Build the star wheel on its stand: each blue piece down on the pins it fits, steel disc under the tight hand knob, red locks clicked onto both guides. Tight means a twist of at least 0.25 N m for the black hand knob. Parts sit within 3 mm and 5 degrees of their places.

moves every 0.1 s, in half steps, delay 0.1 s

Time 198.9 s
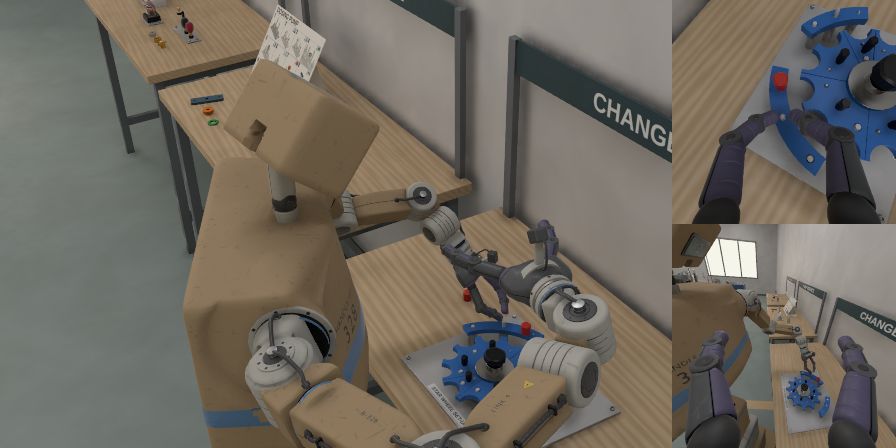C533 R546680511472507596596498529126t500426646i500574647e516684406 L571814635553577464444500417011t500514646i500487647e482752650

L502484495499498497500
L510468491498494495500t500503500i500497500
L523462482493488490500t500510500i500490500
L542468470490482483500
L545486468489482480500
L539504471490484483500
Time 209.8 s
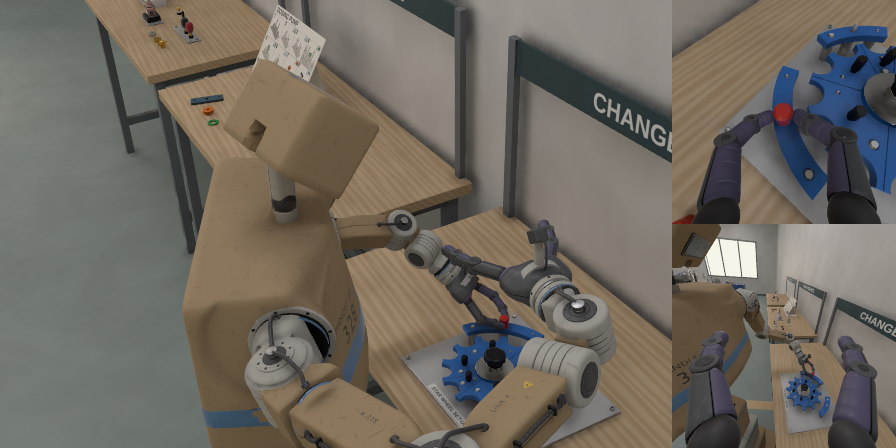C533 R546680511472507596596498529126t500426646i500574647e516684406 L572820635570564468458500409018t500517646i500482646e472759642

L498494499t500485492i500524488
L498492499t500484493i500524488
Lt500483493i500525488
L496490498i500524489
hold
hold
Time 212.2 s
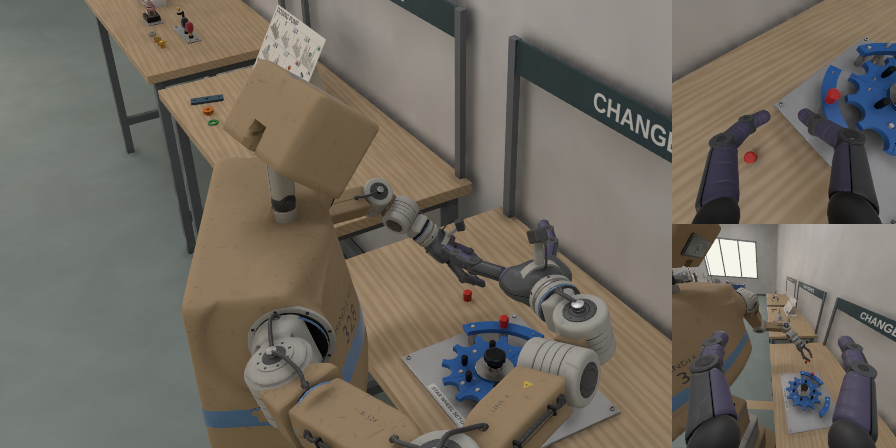C533 R546680511472507596596498529126t500426646i500574647e516684406 L563808661575564483478499402032t500525646i500476647e462753649

L473560565501484498500
L478556549500488500500
L485548533502490501500
L493534516502494501500
L496520505
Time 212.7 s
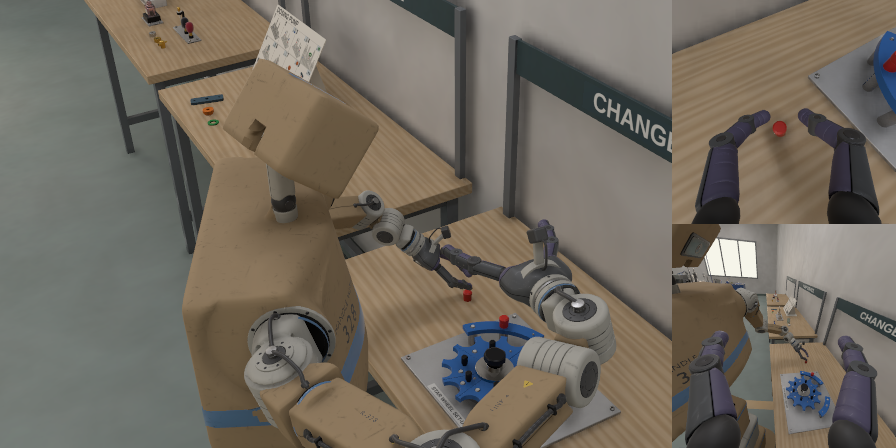C533 R546680511472507596596498529126t500426646i500574647e516684406 L557823677577563492490500400032t500525646i500476647e467753650

L497506501
L498500499
hold
hold
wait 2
L497496497
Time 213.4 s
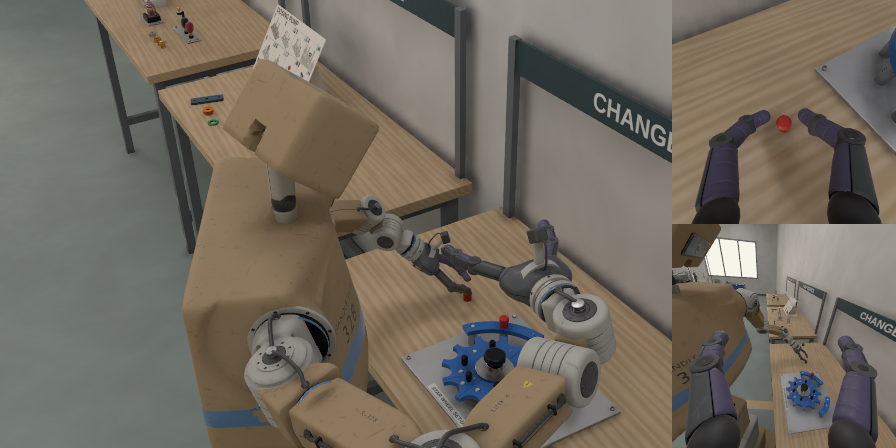C533 R546680511472507596596498529126t500426646i500574647e516684406 L557826678577564493491500400032t500525646i500476647e469753649

L498496495
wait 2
L498496499
hold
L498502499
L497516501
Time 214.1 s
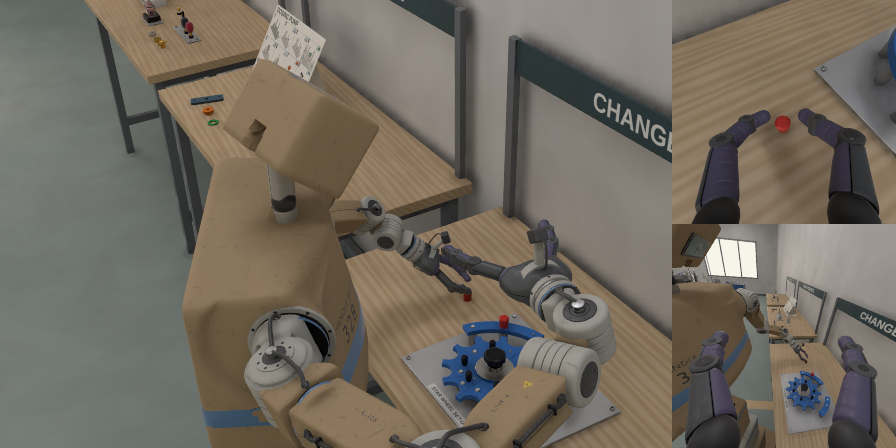C533 R546680511472507596596498529126t500426646i500574647e516684406 L557826678577564493491500400032t500525646i500476647e469753649

L498526504500498500500
L499532502
L498528499t500490500i500506500
L498516499
L496506498t500495500i500506500
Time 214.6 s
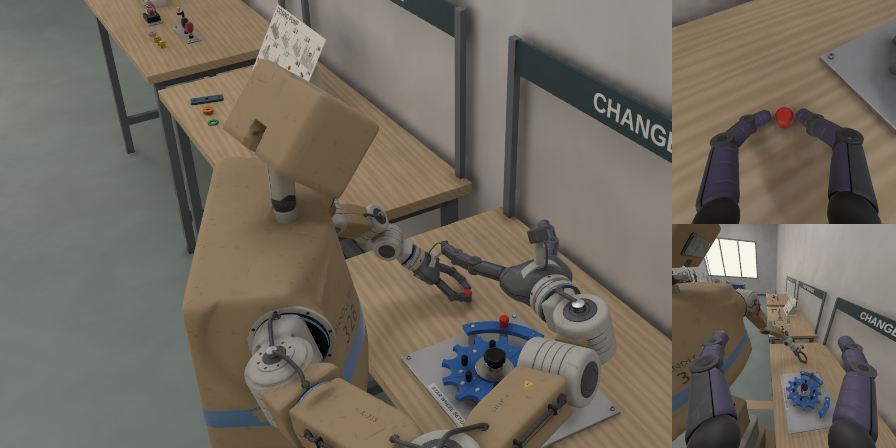C533 R547680511472507596596498529126t500426646i500574647e516684406 L557834678577564494492500400025t500520646i500479647e475753649

Lt500497500i500506500
Lt500497499i500505498
Lt500492497i500511496
Lt500488495i500517493
Lt500488495i500517493
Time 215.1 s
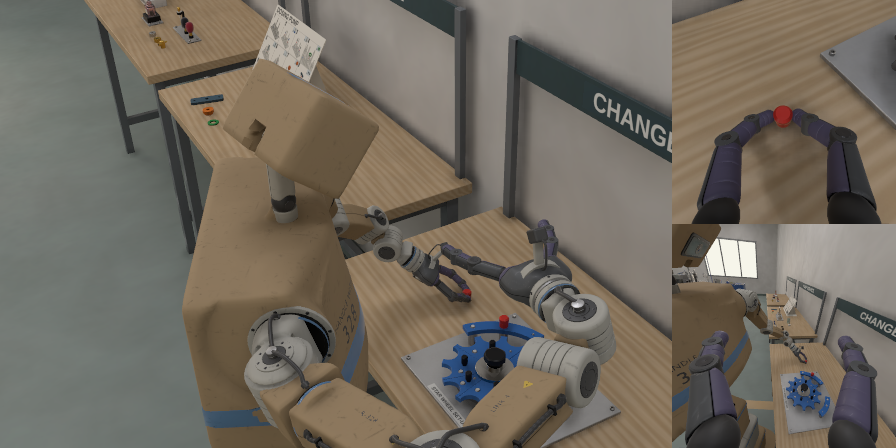C533 R546680511472507596596498529126t500426646i500574647e516684406 L557834678577564494492500400017t500516646i500482647e477753649

Lt500488495i500517493
L501486494
L502466490
L509444475
L517428453
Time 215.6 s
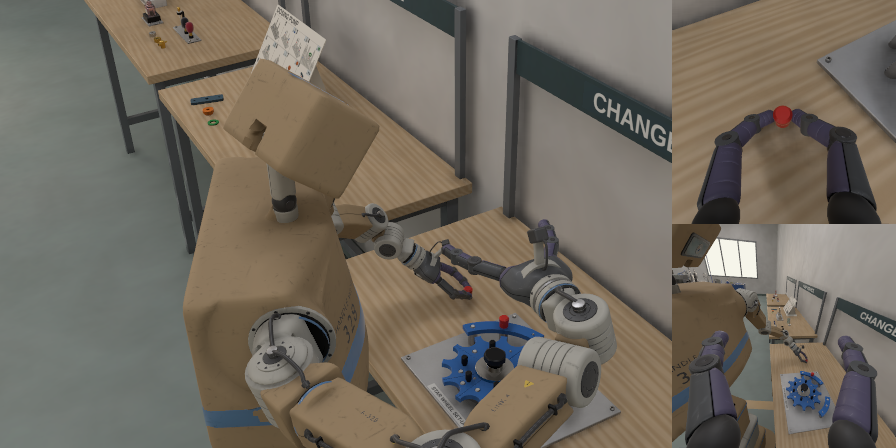C533 R546680511472507596596498529126t500426646i500574647e516684406 L558831677576564494492500400016t500515645i500483646e473754649

L527426431
L534434419e470518469
L538444410500502500500
L539454408
L541460404
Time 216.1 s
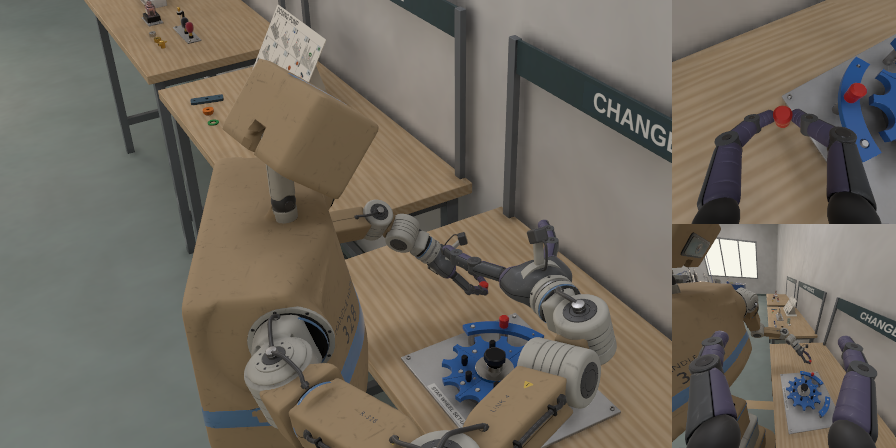C533 R546680511472507596596498529126t500426646i500574647e516684406 L565815658576565494492500400016t500515645i500483646e462758641

L541466404
L541470402
L541472402
L541478404501500498500
L542480401
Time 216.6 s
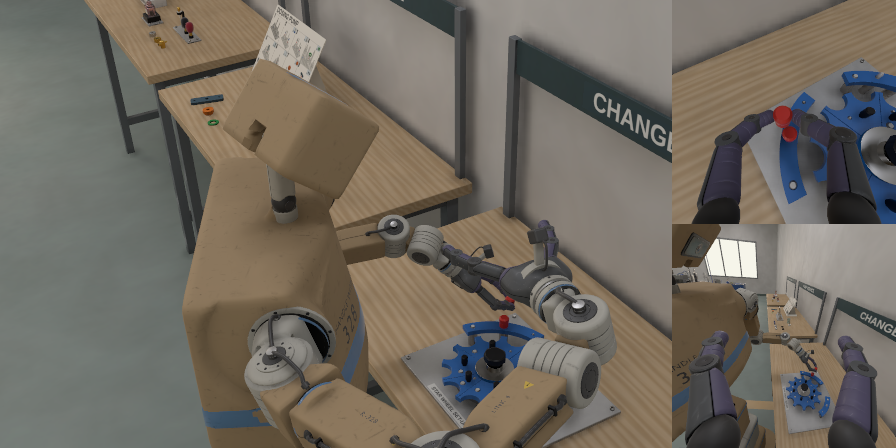C533 R546680511472507596596498529126t500426646i500574647e516684406 L576807633576565494492500400016t500515645i500483646e466765630

L542486401
L542488401
L541494402e537510451
L540498402
L539506403
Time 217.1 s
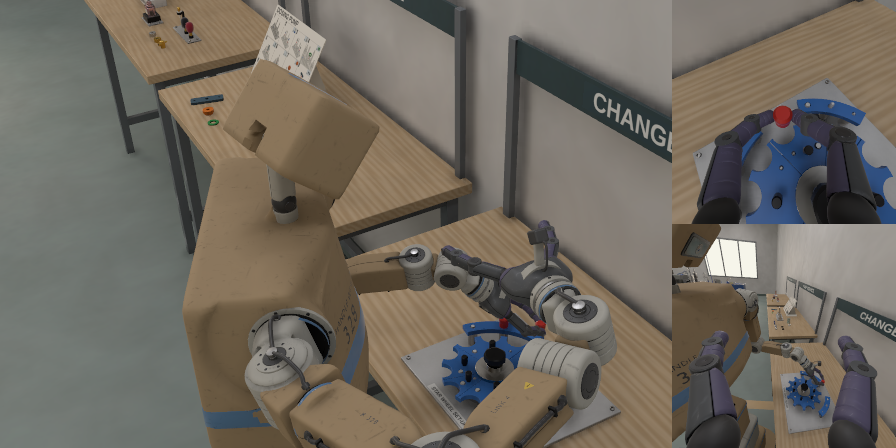C533 R546680511472507596596498529126t500426646i500574647e516684406 L587805607576564494492500400016t500515645i500483646e474769615

L541514404
L533526421
L522536446
L509538471
L502528490
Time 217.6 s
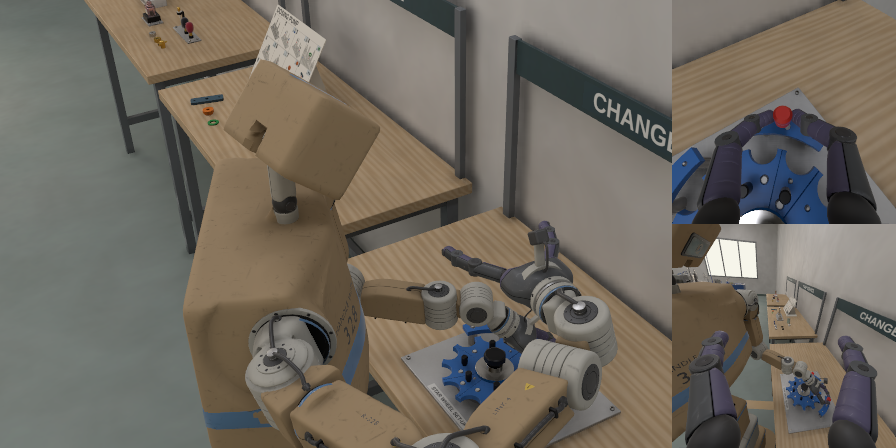C533 R547680510472507596596498529126t500426646i500574647e516684406 L596812587576564494492500400016t500515645i500483646e483769603

L497516501
hold
hold
hold
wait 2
L498498505
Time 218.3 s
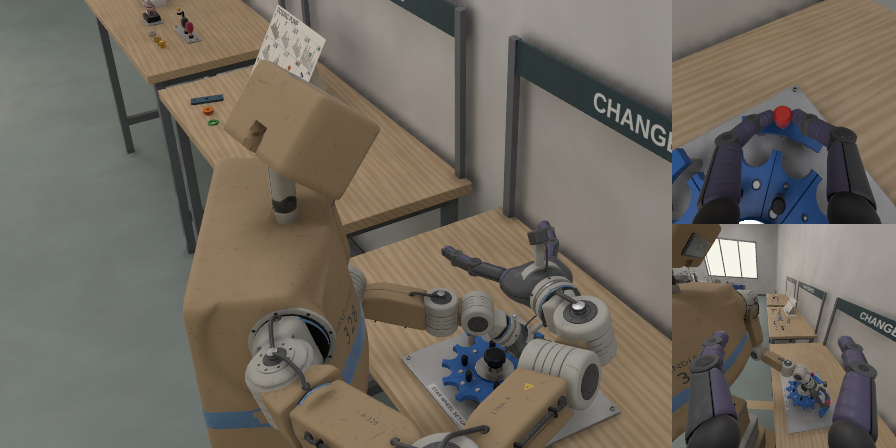C533 R546680510472507596596498529126t500426646i500574647e516684406 L596815586576564494492500400016t500515645i500483646e484769602

hold
hold
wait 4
L497500501
L496504500498500499500
L496506500
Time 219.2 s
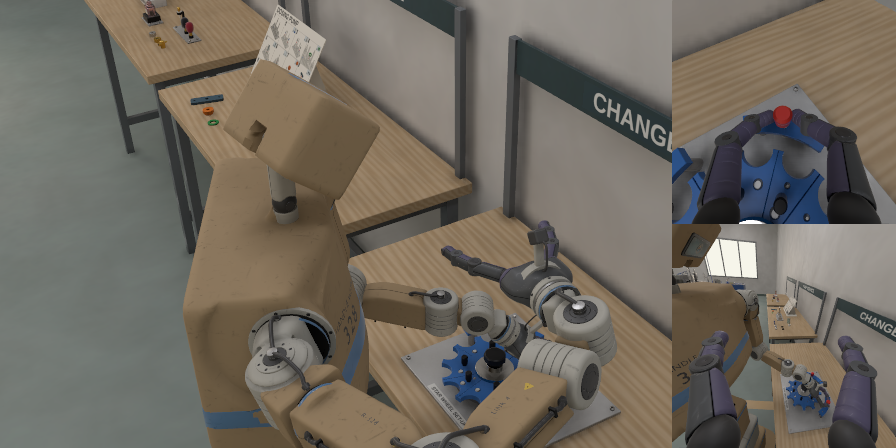C533 R546680510472507596596498529126t500426646i500574647e516684406 L596816587576564494492500400016t500515645i500483646e484769602

L497508501
L498508499
L497508501
L497508501
L497508501
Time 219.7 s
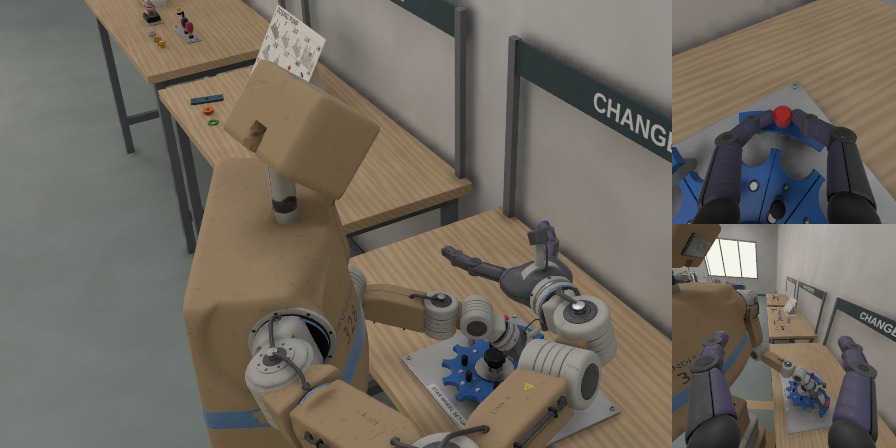C533 R546680510472507596596498529126t500426646i500574647e516684406 L596818586577564494492500400016t500515645i500483646e484769602

L499508502
L499508502
L497506501
hold
hold
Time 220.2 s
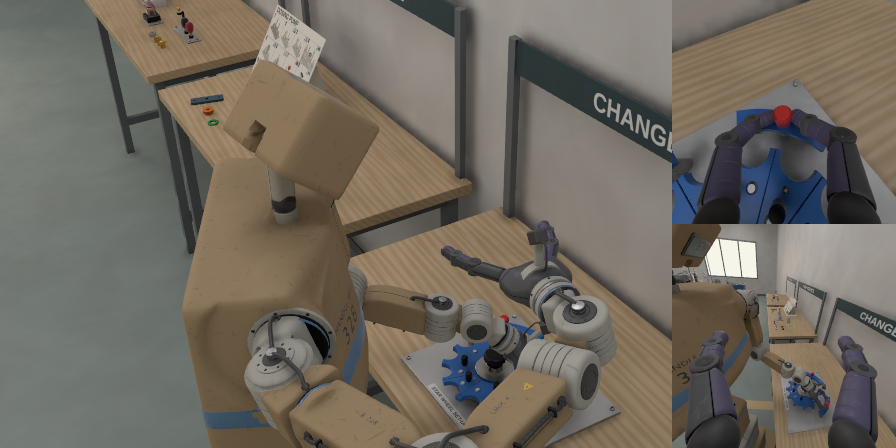C533 R546680510472507596596498529126t500426646i500574647e516684406 L596820586577564494492500400015t500515645i500483646e485769602

L499498502500500500500
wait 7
Lt500492497i500511496
Lt500498499i500503499
Lt500501500i500499500
Lt500503500i500497500
Lt500504500i500496500
hold
Lt500504500
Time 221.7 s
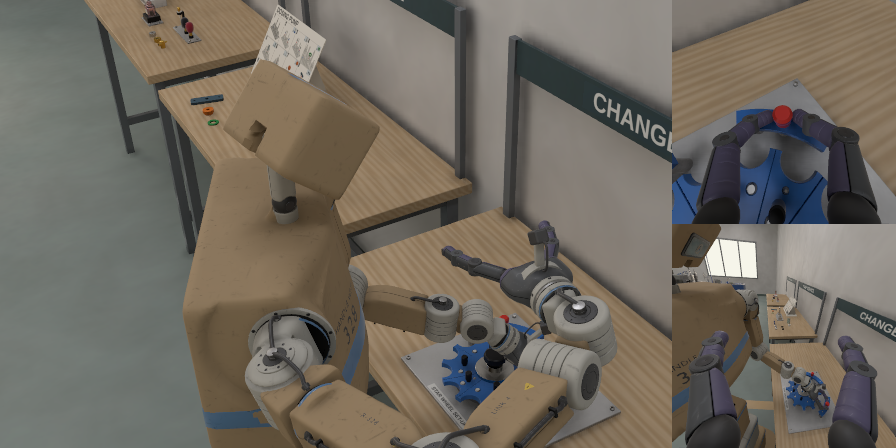C533 R547680510472507596596498529126t500426646i500574647e516684406 L596820586577564494492500400021t500518645i500480646e485769602

hold
L497494503t500503501
L494484504
L493474506i500499501
L494470504i500499500
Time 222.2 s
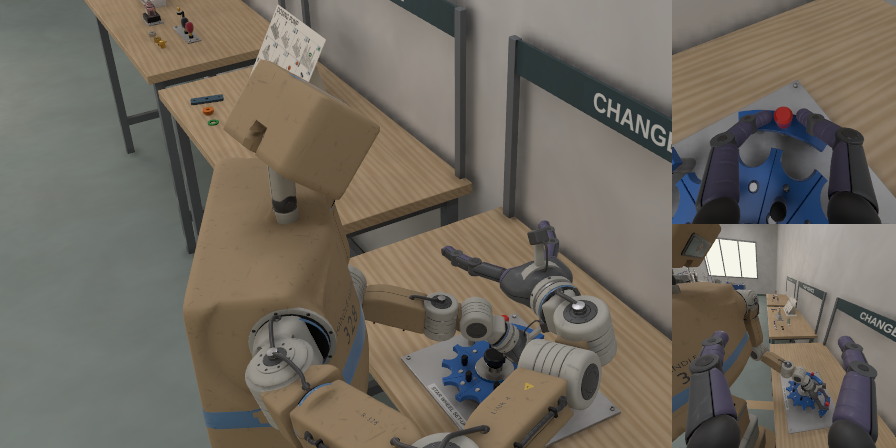C533 R546680510472507596596498529126t500426646i500574647e516684406 L596818587577564494492500400028t500523646i500478646e484769602

L497470503t500495500i500504500
L497480501i500505500
L499488502t500495500
Lt500495500i500505500
L499496502500500500500t500495500i500505500
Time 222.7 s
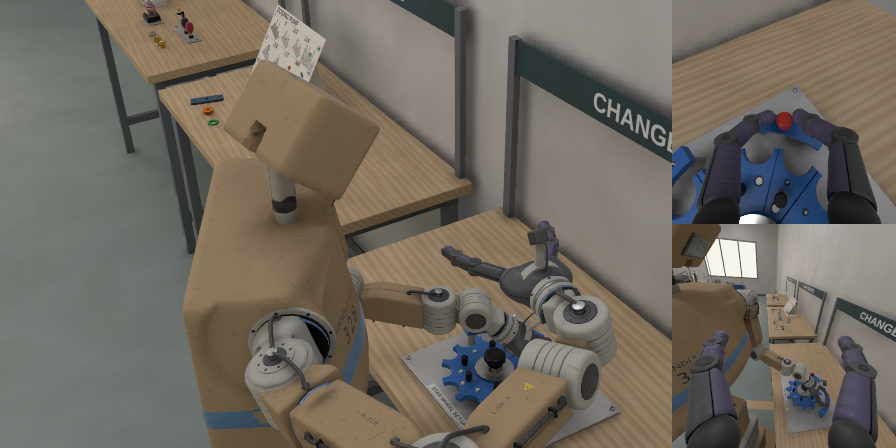C533 R546680510472507596596498529126t500426646i500574647e516684406 L595814587577564494492500400019t500518646i500482647e483769602

Lt500495500i500505500
Lt500495500i500505500
Lt500495500i500505500
L497500501t500495500i500505500
L497502501t500495500i500505500
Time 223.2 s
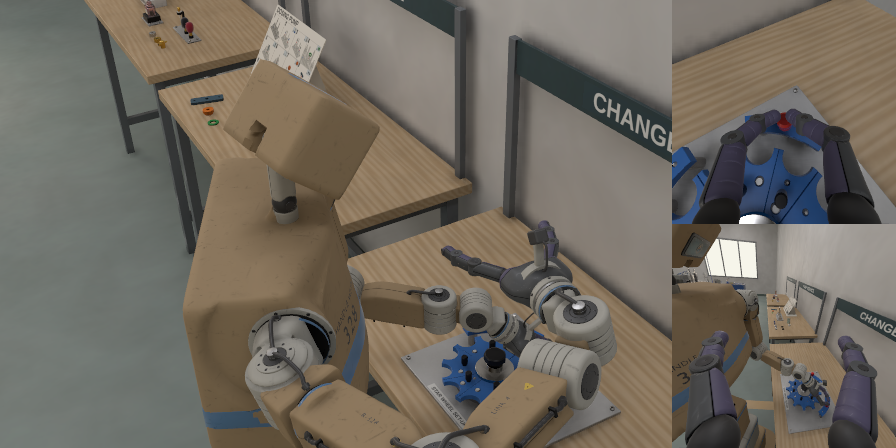C533 R546680510472507596596498529126t500426646i500574647e516684406 L596814587577564494492500400004t500509646i500489647e483769602

L497504503t500496500i500505500
L497508503t500498499i500503499
L497512503t500492496i500512494
L495516502t500486493i500521489
L493522501t500482490i500526485
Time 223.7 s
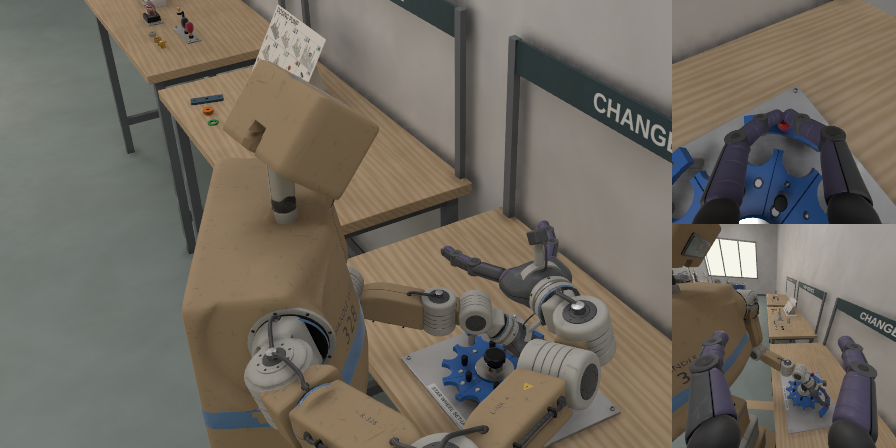C533 R546680510472507596596498529126t500426646i500574647e516684406 L596815587577563494492500400000t500507646i500492647e483769602

L492526503500500504500
L492528503
L492530503
L492532503
hold
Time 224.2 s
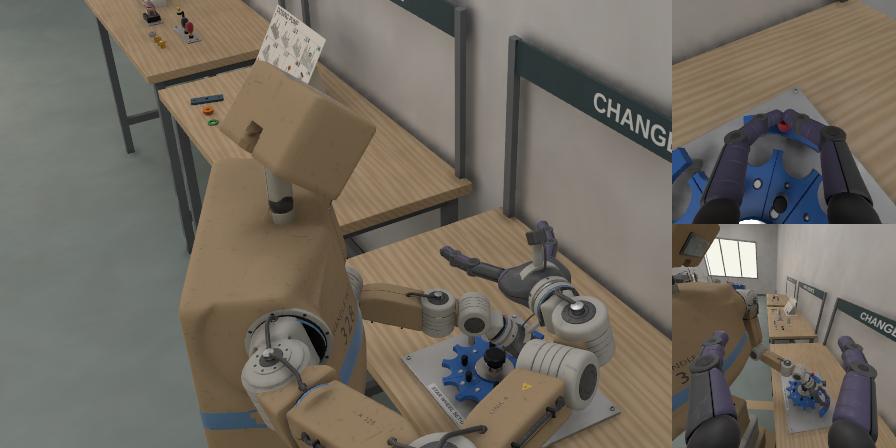C533 R546680510472507596596498529126t500426646i500574647e516684407 L596815587578562494492500400000t500506646i500492647e484769602

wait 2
L492530503
L492522503t500481490i500528484
L495512502
L495504502t500489494i500519490
L495496502t500505498i500500497
L494494504t500518501i500484501
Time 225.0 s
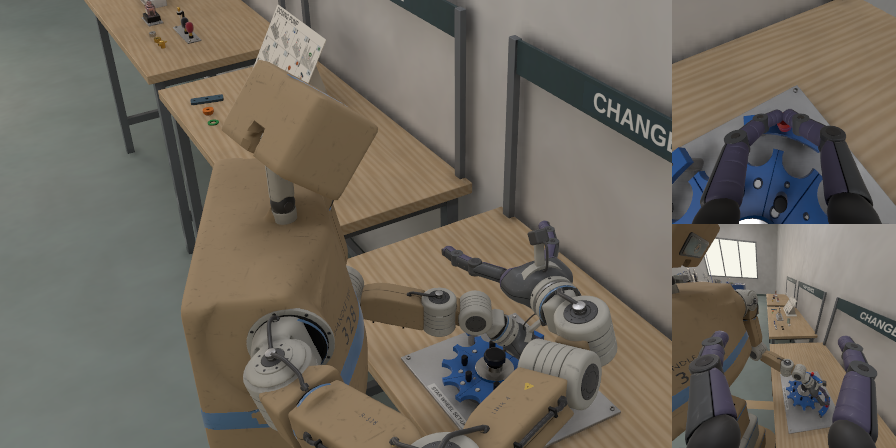C533 R547680510472507596596498529126t500426646i500574647e516684407 L596815587577563494492500400000t500505645i500494646e484769602

L495492502t500517501i500482501
L497492501
L497494501i500493501
hold
hold
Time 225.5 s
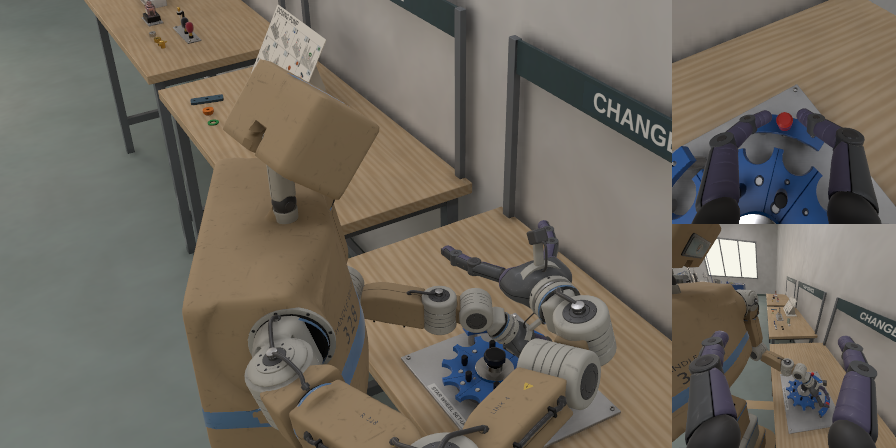C533 R546680510472507596596498529126t500426646i500574647e516684406 L595814587576564494492500400030t500523646i500477646e483769602

hold
hold
L497502501
L497508501
L499514502
